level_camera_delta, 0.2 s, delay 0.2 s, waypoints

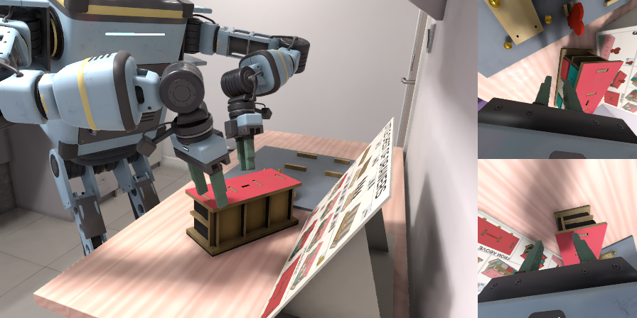R -43 290 628, 21 96 16, -60 0 80, 57. L 29 320 863, 12 93 -35, 45 -37 -81, 24. Base. Camera 426, 1 33 94, 100 -3 0

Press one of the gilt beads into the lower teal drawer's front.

R515505560483501523500 L530510520510550528500 B499500500
